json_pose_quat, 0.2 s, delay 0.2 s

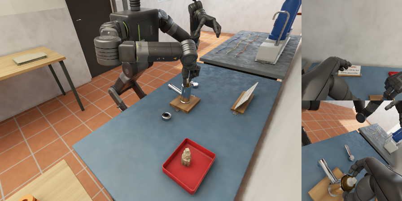R 453 -129 143, -1 -1 -100, -23 97 -1, 47, tips 15 15 124, 24 78 125, 6 77 125, -10 40 66, -21 39 60. L 422 126 322, 21 -71 -67, -98 -18 -11, 96, tips 15 12 123, 21 -106 124, 4 -106 125, -13 -107 122, -28 -104 102. Base. Camera 762 -755 546, -54 59 -60, 77 64 -7
{"right": {"position": [0.453, -0.129, 0.143], "rotation": [0.003, 0.117, -0.993, 0.004], "gripper": 0.047, "thumb": [0.015, 0.015, 0.124], "index": [0.024, 0.078, 0.125], "middle": [0.006, 0.077, 0.125], "ring": [-0.010, 0.040, 0.066], "little": [-0.021, 0.039, 0.060]}, "left": {"position": [0.422, 0.126, 0.322], "rotation": [0.218, 0.689, -0.600, 0.342], "gripper": 0.096, "thumb": [0.015, 0.012, 0.123], "index": [0.021, -0.106, 0.124], "middle": [0.004, -0.106, 0.125], "ring": [-0.013, -0.107, 0.122], "little": [-0.028, -0.104, 0.102]}, "base": [0.000, 0.000, 0.000]}

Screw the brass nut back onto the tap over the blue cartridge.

{"right": {"position": [0.453, -0.128, 0.142], "rotation": [0.007, 0.402, -0.916, 0.003], "thumb": [0.016, 0.015, 0.124], "middle": [0.006, 0.078, 0.125], "ring": [-0.010, 0.041, 0.066]}, "left": {"rotation": [0.218, 0.689, -0.601, 0.342]}}
